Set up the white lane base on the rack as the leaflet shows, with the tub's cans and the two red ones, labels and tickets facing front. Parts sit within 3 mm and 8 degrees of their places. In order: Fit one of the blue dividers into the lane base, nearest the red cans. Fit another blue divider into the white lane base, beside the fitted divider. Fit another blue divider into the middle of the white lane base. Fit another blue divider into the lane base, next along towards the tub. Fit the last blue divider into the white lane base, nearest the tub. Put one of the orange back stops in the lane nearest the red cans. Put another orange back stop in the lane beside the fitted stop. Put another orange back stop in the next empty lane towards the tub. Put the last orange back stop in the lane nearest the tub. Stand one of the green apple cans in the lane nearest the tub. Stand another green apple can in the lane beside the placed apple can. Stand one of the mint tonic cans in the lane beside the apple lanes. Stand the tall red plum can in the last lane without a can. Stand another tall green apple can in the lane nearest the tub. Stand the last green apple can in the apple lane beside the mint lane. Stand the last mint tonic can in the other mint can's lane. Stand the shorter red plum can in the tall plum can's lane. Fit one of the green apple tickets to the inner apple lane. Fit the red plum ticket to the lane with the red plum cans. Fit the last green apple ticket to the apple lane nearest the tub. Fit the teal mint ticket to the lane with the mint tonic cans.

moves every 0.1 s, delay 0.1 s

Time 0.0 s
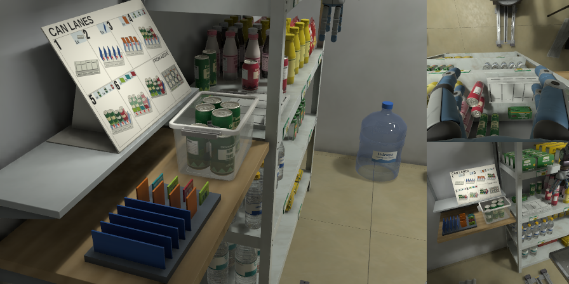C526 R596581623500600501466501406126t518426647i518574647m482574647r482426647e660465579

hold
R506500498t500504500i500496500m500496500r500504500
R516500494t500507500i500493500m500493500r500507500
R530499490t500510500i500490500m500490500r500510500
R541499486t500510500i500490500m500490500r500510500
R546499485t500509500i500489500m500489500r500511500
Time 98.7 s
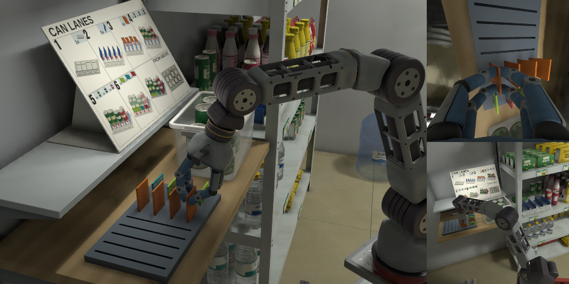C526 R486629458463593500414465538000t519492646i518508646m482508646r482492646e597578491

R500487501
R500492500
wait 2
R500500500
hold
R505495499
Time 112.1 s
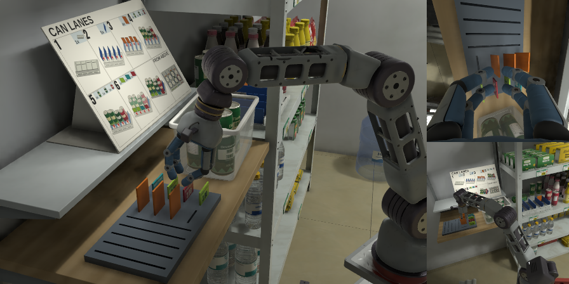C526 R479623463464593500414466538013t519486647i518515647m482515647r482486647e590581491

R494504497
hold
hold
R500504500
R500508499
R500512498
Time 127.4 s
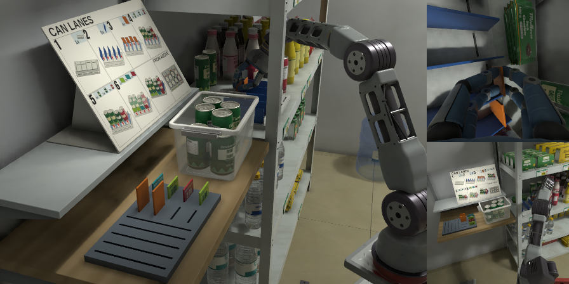C526 R524631635443582500424447538000t518496644i518510648m482511647r482497644e606585553

R508493497504497495500
R507493498503498496500
R504495499502498498500
hold
R500500500500500500500
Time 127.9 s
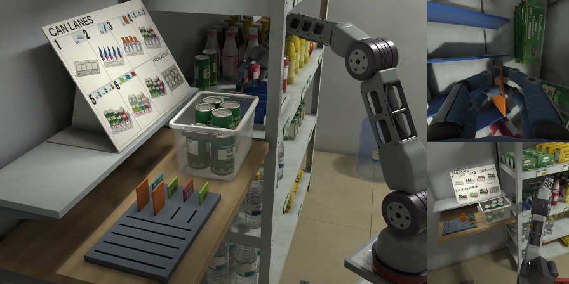C526 R528628634449586503419450531000t518496644i518510648m482512647r482497644e607584552

Rt500508497i500484493m500487495r500511495
hold
R499501501500500502500
R496503501499501506500t500507496i500484493r500512494
R495505502499502507500
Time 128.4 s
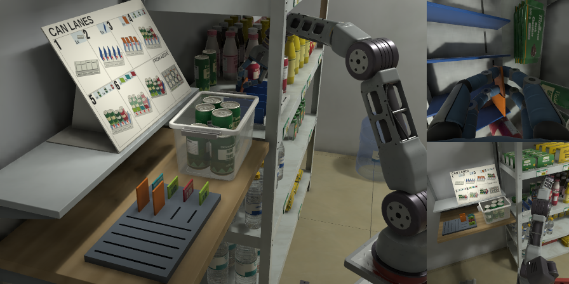C526 R527628634447585503420449532000t518497644i518511649m482512648r482497644e607584552

R497505501
R499504500
R500504500t500508496m500487495
R500505500
R500505500
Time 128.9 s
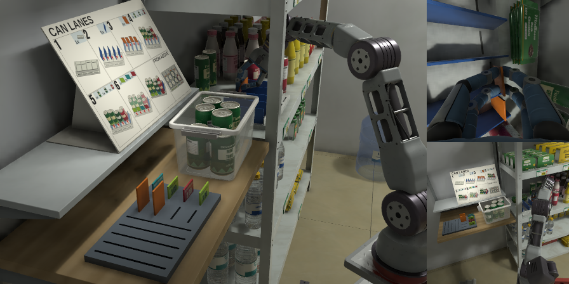C526 R526630635443582503423445533000t518497644i518511648m482512648r482498644e608584551

R499504499
R497504498i500485493r500512493
R496503496499500500500
R495504495499501501500
R495504496500501501500
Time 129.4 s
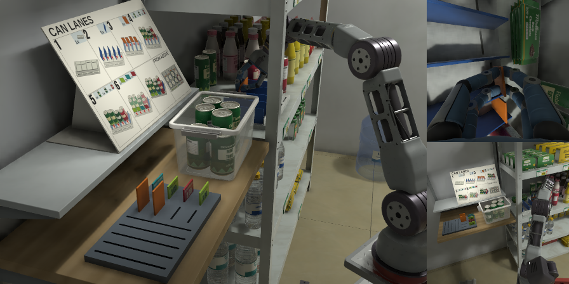C526 R525631634442582503424445534000t518497643i518511648m482513648r482498643e608583550

R496504496501501502500
R496503498500501502500
R496504499498501501500
R495505503495501501500
R495507506491501501500
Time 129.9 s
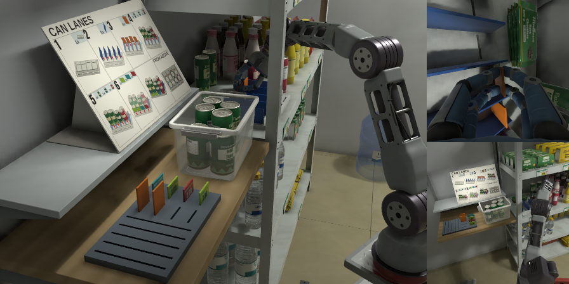C526 R524631633440580504426443536000t518498643i518512648m482513648r482498643e608583550

R495509507491501501500
R495511506494501500500
R496512504
R497511503499501499500t500502500i500478490m500480491r500506498
hold
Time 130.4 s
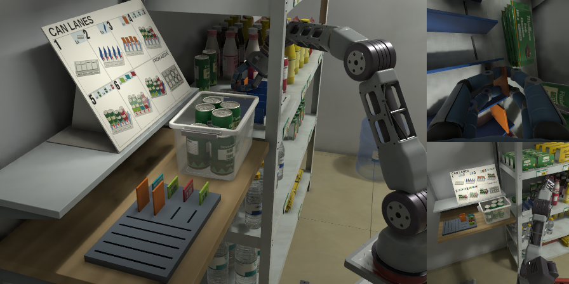C526 R522632635438579497428445542000t519501641i518514649m482514648r482500641e606586555

R499510502
R499510502
R499509502
R499505502500500498500
R501501502
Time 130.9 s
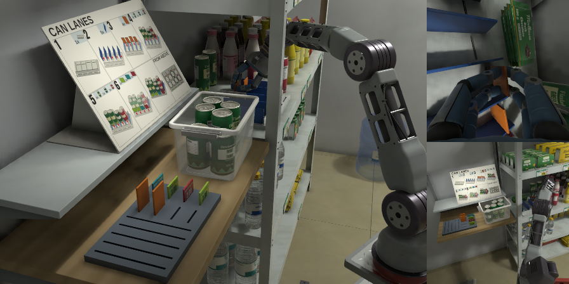C526 R522632635438579497428445542000t519500642i518513648m482514648r482499642e606586555

R505497501503499497500
R509494499507497497500i500480491m500483493r500509497
R509490497508496497500t500505498i500482492m500485493r500510496
R508490498506497498500
R504493499503499498500
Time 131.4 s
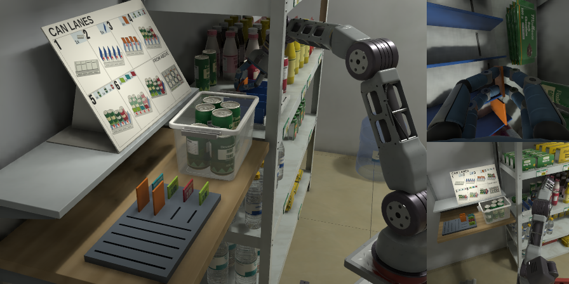C526 R525630635442581502424445535000t519497644i518511648m482511648r482497644e608584552

R502497499
hold
Rt500506497r500511495
hold
R500500500500499499500
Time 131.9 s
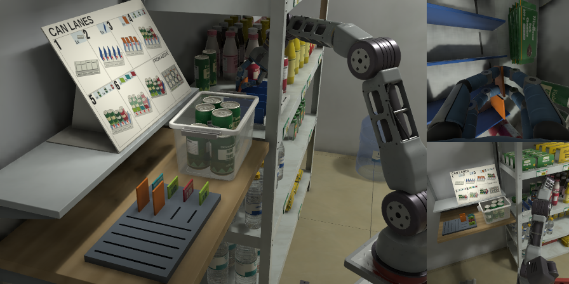C526 R526629635443582503423446534000t519497644i518511648m482512648r482497644e608584551

R501499500498499497500
R501498499497499495500
R501498499497499494500
R501498499498499495500
hold
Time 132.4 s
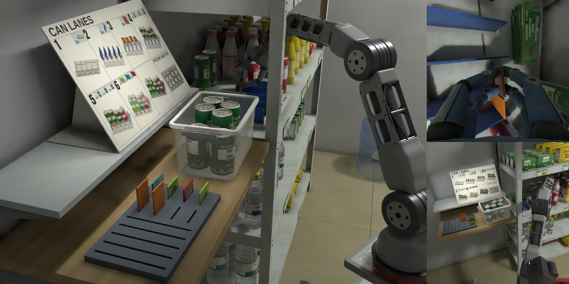C526 R527628634449586499419452534000t519497644i518511648m482512648r482497644e605586554

hold
hold
R500502500500500501500
R500505499
R500506499i500483492m500486494r500511494
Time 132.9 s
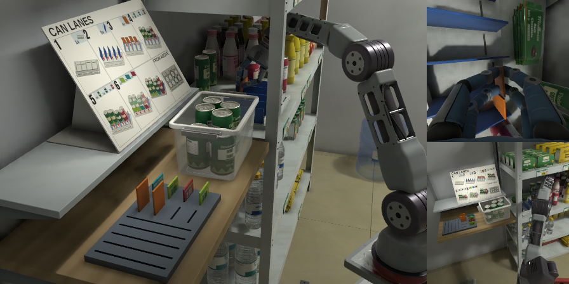C526 R527629634449586498419453535000t519497644i518511648m482512648r482497644e606586554

R500505500
R500505500
R500505499
R498503498
R497502497
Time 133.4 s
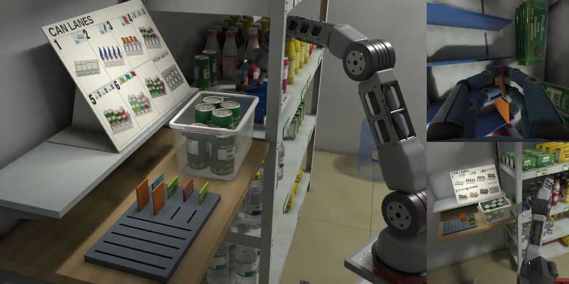C526 R527631634449586498419453535000t519497644i518511648m482512648r482498643e606586554

R496501497500500501500
R496501497500501501500
R496501498
R497500498
R497500500499500499500
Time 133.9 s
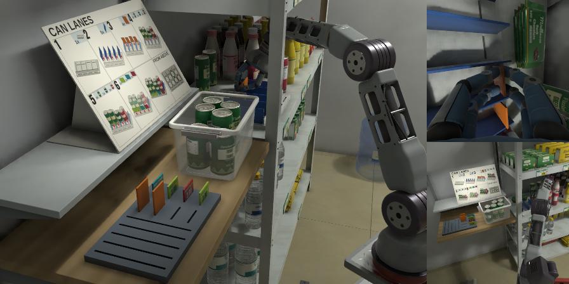C526 R525631633448586499420452535000t519497644i518511648m482512648r482498643e605585553

R496501502497501497500
R495503506492500496500
R495505508488500496500
R496507508490500496500
R497506504495501496500
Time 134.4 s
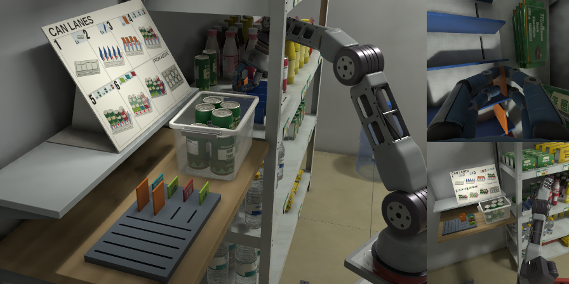C526 R523633635453588489418461541000t519498643i518512648m482512648r482498643e601591560

hold
hold
hold
R500501501
R499503501t500506497i500483493r500511495
hold
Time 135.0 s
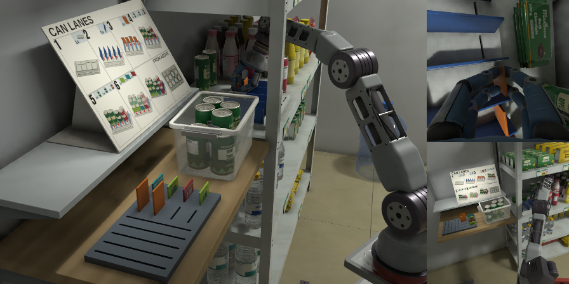C526 R523634635455589487417464542000t519498643i518511648m482512648r482498643e599594564

hold
R498501500
R497501501t500505498i500486495m500489496r500508496
R497501501t500502500i500495499m500496499r500503499
Rt500499500i500500499m500501500r500501500
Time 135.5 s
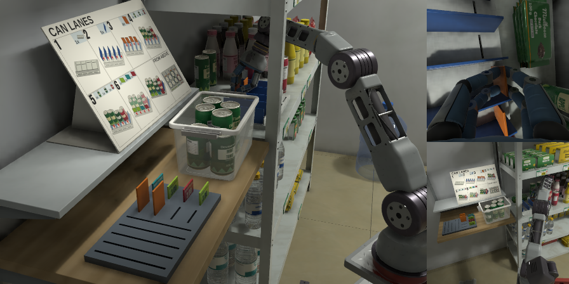C526 R522634635455589487417464542000t519499643i518512649m482513648r482498643e598595564

Ri500500499r500499500
Rt500498500i500500499m500501499
Rt500498500i500500499r500498500
Rt500496500i500502499m500503499r500497500
Rt500492502i500506499m500504500r500491502
Rt500489503i500504499m500502500r500488503
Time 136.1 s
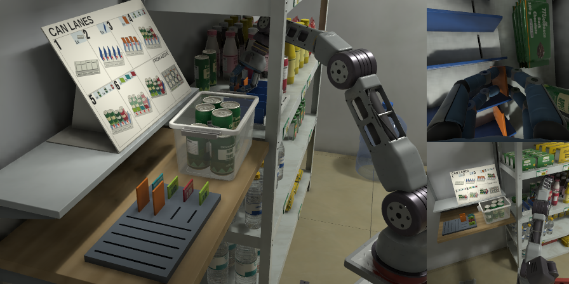C526 R522634636455589487417464542006t519493643i518516648m482516647r482494643e598595564

Rt500492503i500501499
R500498500m500499499r500495502
R501491502i500498499
R503483504499500501500i500498499m500498499r500499501
R505477500498499505500r500501501
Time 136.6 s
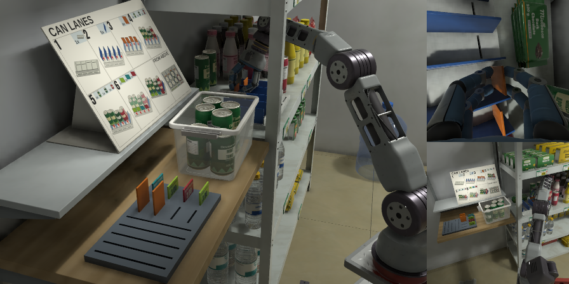C526 R522631636455588487417464542015t519485646i518516647m482516647r482484646e598596565

R509475491497499510500
R519478478495498514500i500499500r500501500
R529484467494498516500
R538489458494498514500
R541490452495499510500
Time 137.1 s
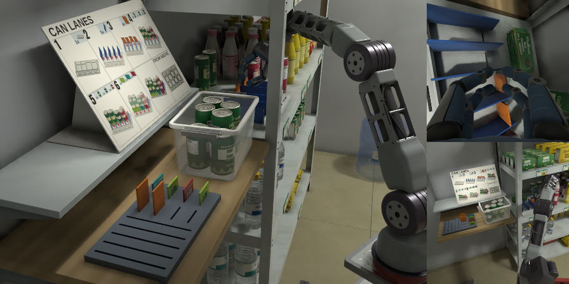C526 R532622624437575479425450543014t519485646i518515646m482515647r482485647e612583552

R540491450496499505500
R539490448498499501500
R537489447499498498500
R536488446500498496500
R533488445500498494500
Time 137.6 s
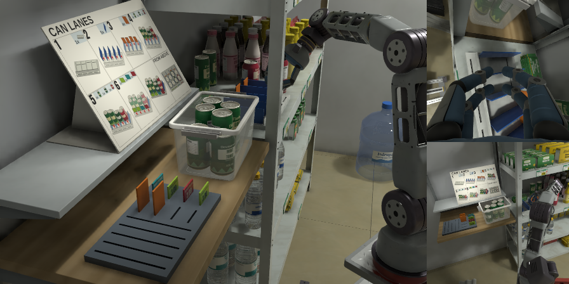C526 R551617597435572476426448544014t519485646i518515646m482515647r482485647e626572525

R530487443500499494500
R524487441500499493500
R518487439501498493500
R508487437501498492500
R499487436501498492500
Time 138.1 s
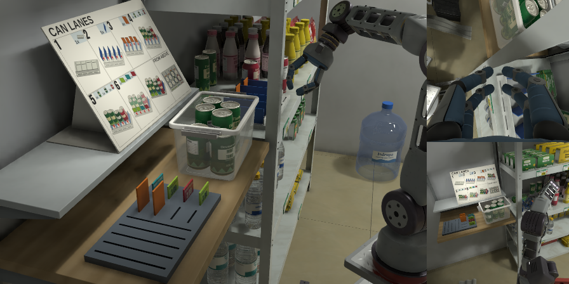C526 R562611567444579476420456542014t519485646i518515646m482515647r482485647e638570498

R489487437500498493500
R482488439500498494500
R474489441501499494500
R468489443502499494500
R463490445501499495500
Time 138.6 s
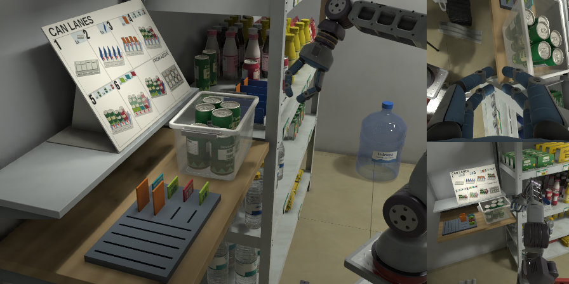C526 R552605537454586477415465539014t519485646i518515646m482515647r482485647e650572492

R460492447501499496500
R458493447501500497500
R458493447502500498500
R457495448502501498500
R456496448502501499500
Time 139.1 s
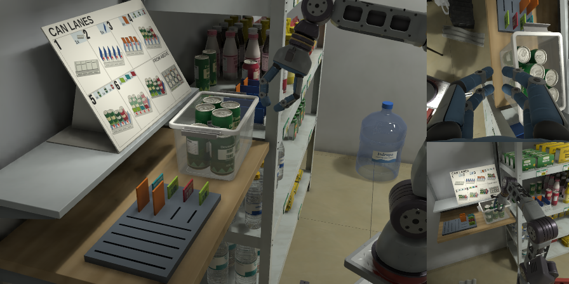C526 R532601511459589481413469538014t519485646i518515646m482515647r482485647e646570503

R455499449502501499500
R454501450503501499500
R452505452503501499500
R450509455503501499500
R449514460503501499500
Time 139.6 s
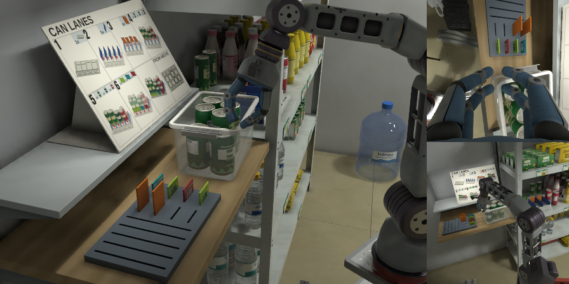C526 R511602489461591486413469538014t519485646i518515646m482515647r482485647e628570505

R447520465504501500500
R447524469505502500500
R446527472505502500500
R447530474505502500500
R449531476504502500500
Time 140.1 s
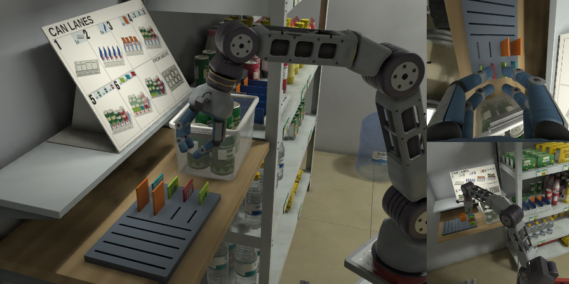C526 R482614472463593496414467538014t519485646i518515646m482515647r482485647e594578496

R458528480504501501500
R469523485503501501500
R482513491
hold
hold
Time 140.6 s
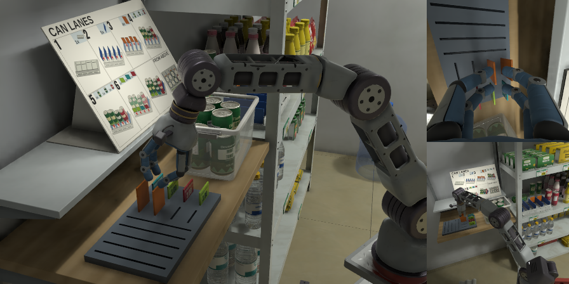C526 R468624466463593500414465538014t519485646i518515646m482515647r482485647e580586490

hold
hold
R500505500
R500509499
R499512498
R499512498
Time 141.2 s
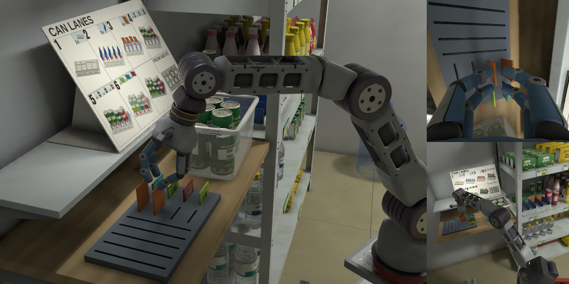C526 R468625466462593500414465538014t519485646i518515646m482515647r482485647e580586490

R499514499
R500512499
R500508499
hold
hold
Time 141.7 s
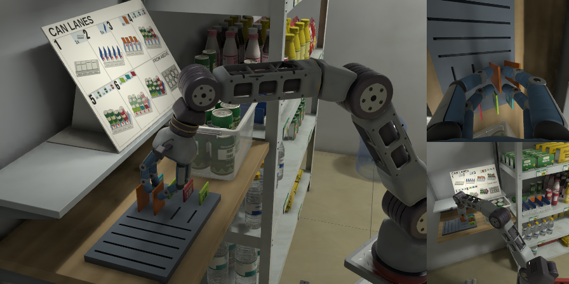C526 R467631465462593500414465538014t519485646i518515646m482515647r482485647e581585490

Rt500501500i500499500m500498500r500502500
Rt500504500i500495500m500495500r500505500
hold
Rt500504500i500495500m500495500r500505500
Rt500504500i500495500m500495500r500505500
Rt500504500i500495500m500495500r500505500
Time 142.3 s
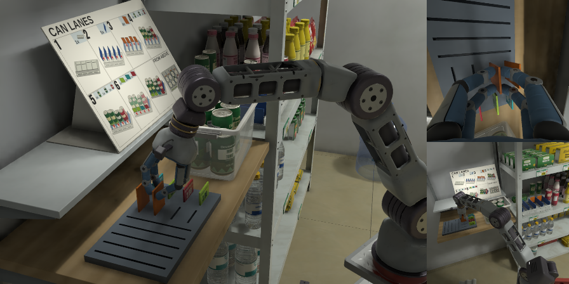C526 R467631465462593500414465538005t519490646i518510647m482510647r482490647e581585490

Rt500502500i500498500m500499500r500501500
Rt500503498i500494497m500494497r500506497
Rt500506496i500489494m500488494r500512494
Rt500510495i500485492m500484492r500516492
R500499500
R500494500t500509496i500487494m500486493
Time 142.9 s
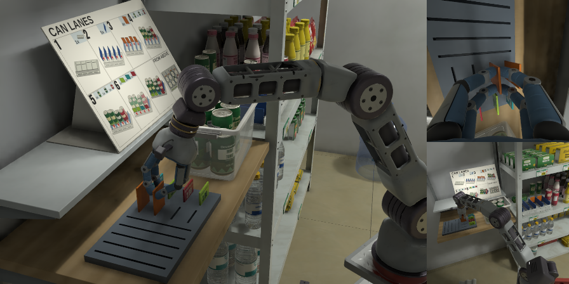C526 R467631465462593500414465538000t519491646i518508646m482508646r482492646e581585490

R500489500
R500486500
R500488500
R500492500
R500497500
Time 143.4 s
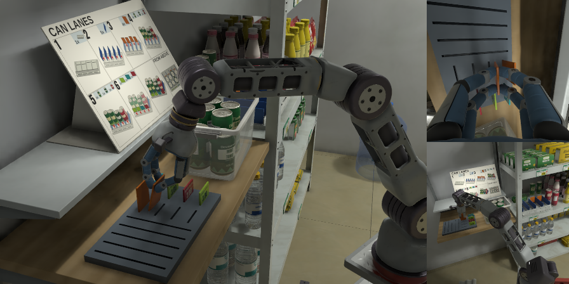C526 R467626465462593500414465538000t519492646i518507646m482507646r482492646e580586490

hold
hold
R508489499499499500500
R519477498498499500500
R536468502497498501500
R548470508496497500500
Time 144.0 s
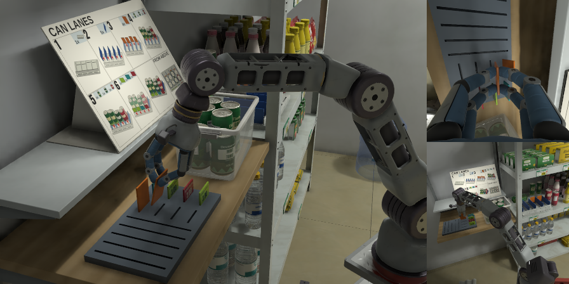C526 R471621464462593499414466538000t519492646i518507646m482507646r482492646e583584491

R556472517496497500500
R557477523496497499500
R557480528497497499500
R555483533498498499500i500488495m500488495
R552486538499498499500
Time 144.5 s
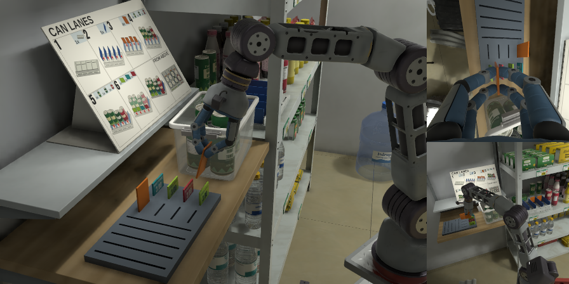C526 R500608474462592490412468536000t519492646i518507645m482507646r482492646e616571502

R549488543
R545491546499499500500
R543494549
R540496553500499500500
R538498555501499500500
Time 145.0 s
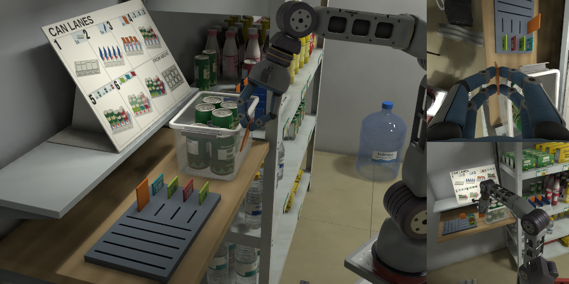C526 R522604494462592488412468534000t519492646i518507646m482507646r482492646e637570506

R535499556501499500500
R535499556502499500500
R533500557502499501500
R533501558502500501500
R532502559502500502500
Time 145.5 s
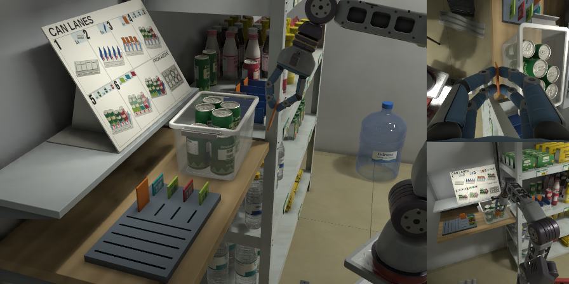C526 R542603524460591488412466532000t519492646i518507646m482507646r482492646e652572498

R533502558503500502500
R532503559504501503500
R530505560505502504500
R526507561507502506500
R522509562508503508500
